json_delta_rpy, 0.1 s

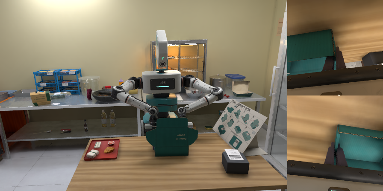R 513 -103 27, 20 0 -98, 3 100 0, 6. L 522 114 32, 69 -2 -73, 3 100 0, 6. Base. Camera 1769 -197 768, -96 2 -27, 3 100 -3

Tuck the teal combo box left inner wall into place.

{"left": {"position": {"x": 0.2, "y": -0.3, "z": -1.0}, "grip": 0.06}}
